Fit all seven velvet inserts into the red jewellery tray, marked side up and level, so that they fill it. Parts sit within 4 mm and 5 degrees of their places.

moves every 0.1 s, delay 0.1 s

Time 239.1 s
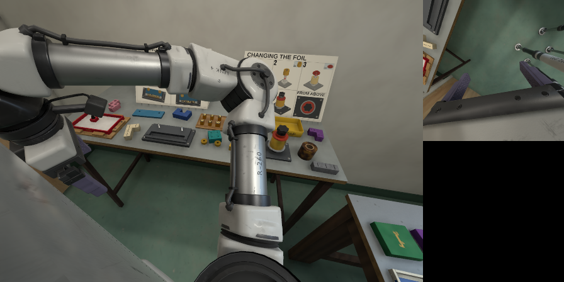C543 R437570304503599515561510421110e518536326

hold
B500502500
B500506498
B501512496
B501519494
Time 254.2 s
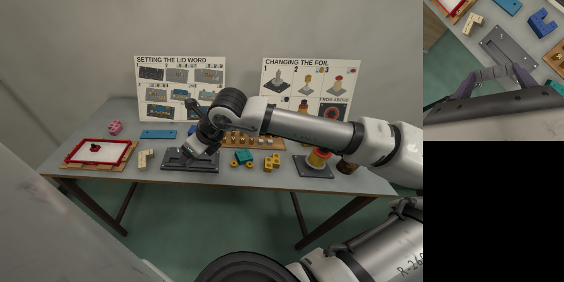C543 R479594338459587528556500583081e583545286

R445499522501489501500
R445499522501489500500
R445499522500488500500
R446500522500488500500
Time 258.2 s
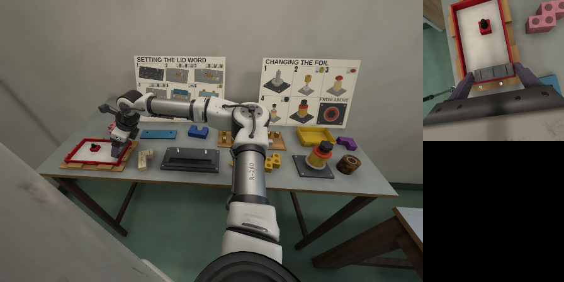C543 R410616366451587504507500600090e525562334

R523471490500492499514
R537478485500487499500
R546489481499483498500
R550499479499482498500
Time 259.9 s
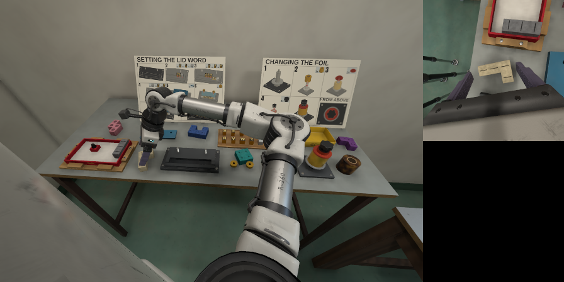C543 R435616353456589485471501596095e546568328

R498514500
R500510500
R500506500500500500483
hold
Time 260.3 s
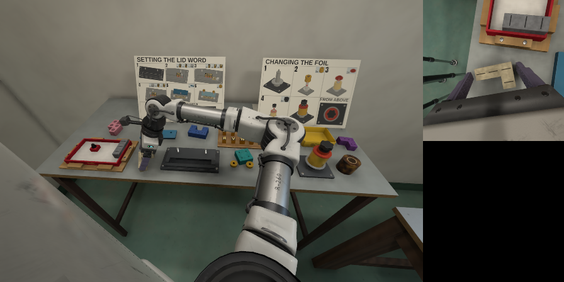C543 R434621352456589485471501596095e545570328

R500502500
hold
hold
hold
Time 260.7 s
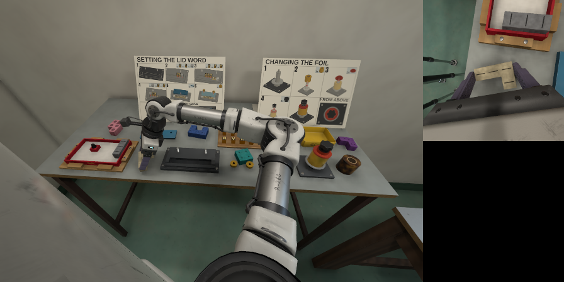C543 R434622352456589486471501596081e545570328

hold
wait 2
R500491500
R500479500500501500500
R498467501500502500500
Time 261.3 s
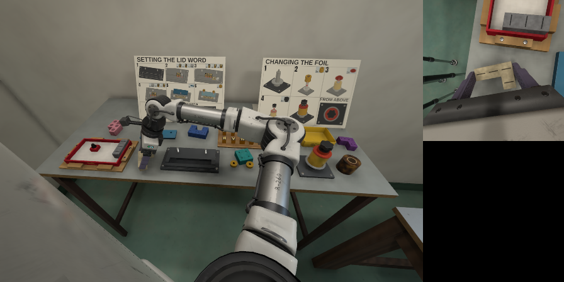C543 R434618352456589486471501596081e545568328

R496461502500504500500
R489463504500510500500
R484471506500516500500
R480484508500519500500
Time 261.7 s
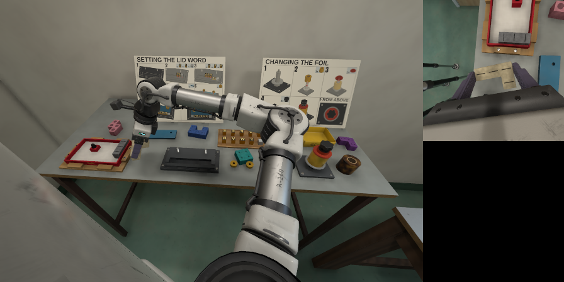C543 R431604354455589492484501599081e542559328

R479494509500520500500
R480499509500520500500
R480499509501520500500
R481500509501521500500
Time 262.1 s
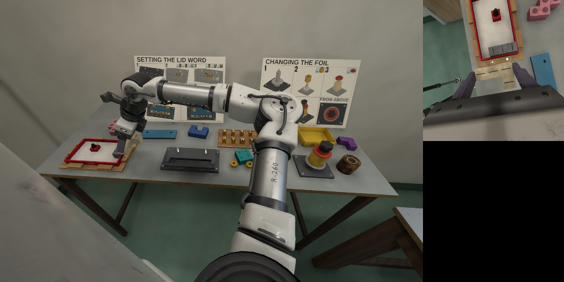C543 R423602358455589505513501599081e536552328

R480500509501521500500
R481500509500520500500e479490502
R481499509500520500500e479500505
R482500509500521501500e478501505
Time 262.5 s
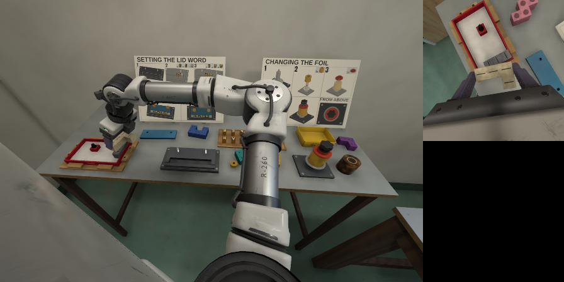C543 R415602362459589518540500591081e528547329

R481500508501521500500e476501505
R482500509501520500500e474503505
R481500508500520500500e472500503
R482500509500521500500
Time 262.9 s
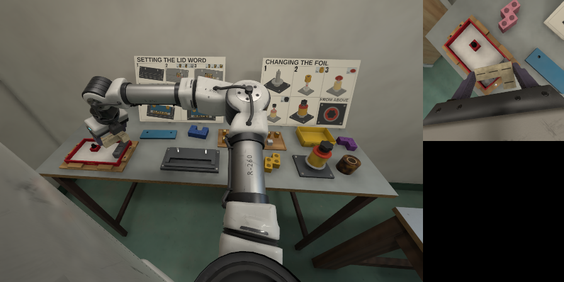C543 R407603366466589530565499576081e517548331

R481499507500521500500
R482499508500520500500e468499500
R482500508501520500500e468508502
R482501508501520500500e467510501
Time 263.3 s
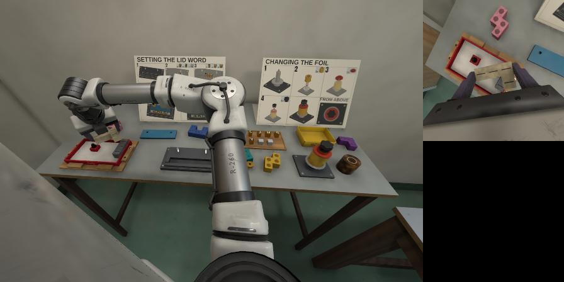C543 R400602369476589539584499554081e504548332

R482500507500520500500e465503497
R483500507500520500500
R483499507500520500500
R482500507501520500500
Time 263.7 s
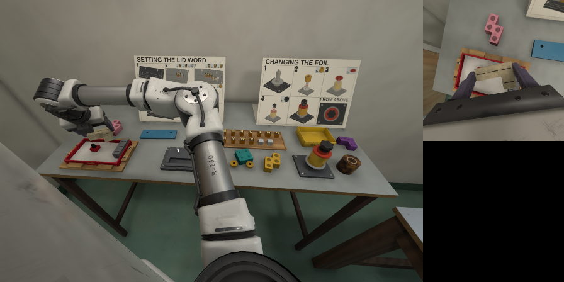C543 R393602372488589545596499528081e489548330

R482501507500521500500
R482505506500520500500
R484510506500519500500
R488517504501514500500
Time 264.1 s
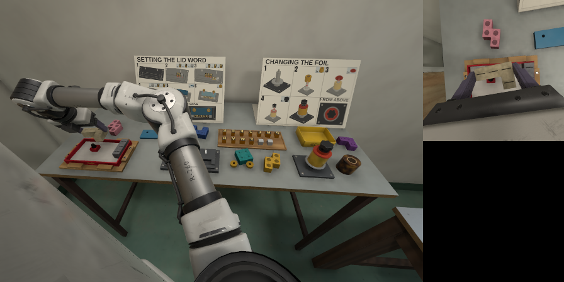C543 R386604375501589547600498500081e473551326

R493521503501509500500
R497515502
R499506501500501500500
hold
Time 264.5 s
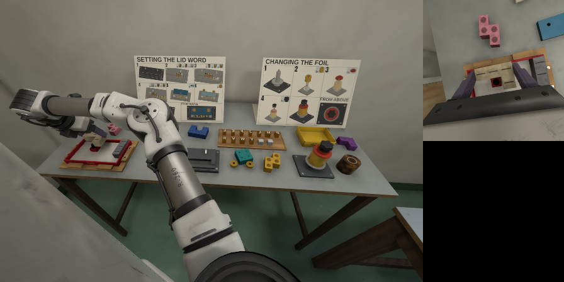C543 R384610376505588547600498492081e469555324

hold
R499502499
R498504498
R498506498
R499508499
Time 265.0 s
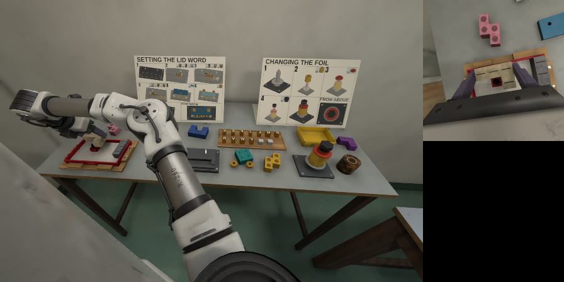C543 R383611375505588547600498492081e468556324

R500509500
R501509500
R500509500
R500509500
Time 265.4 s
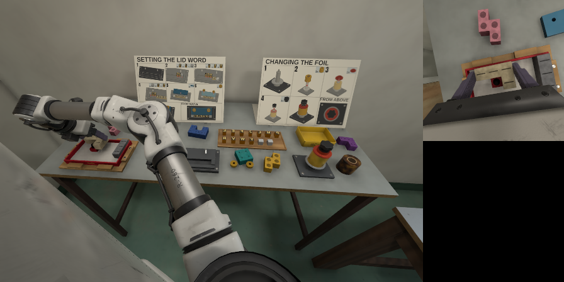C543 R383614375505588547600498492081e468557325

R499509501
R499508501
R500505500
R500502500
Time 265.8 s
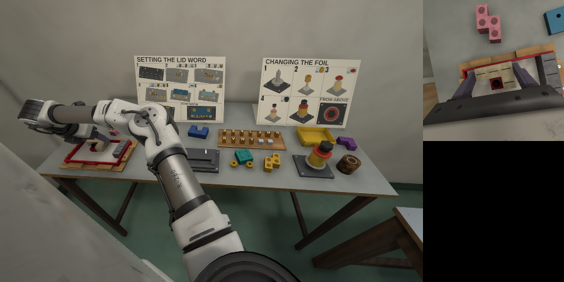C543 R383618375505588547600498492081e468559325

hold
R500502500
R500502500500500499509
hold
hold
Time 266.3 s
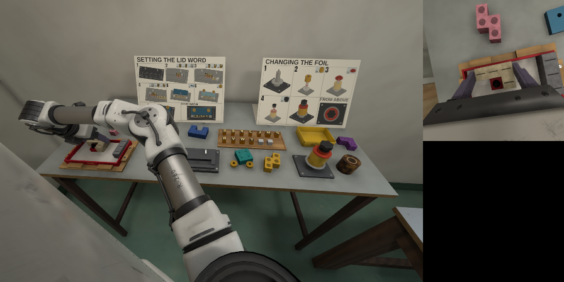C543 R383618375505588548600498492081e468559325

R500502500499500500500
R500499500
R500491500
R500483501500501500500
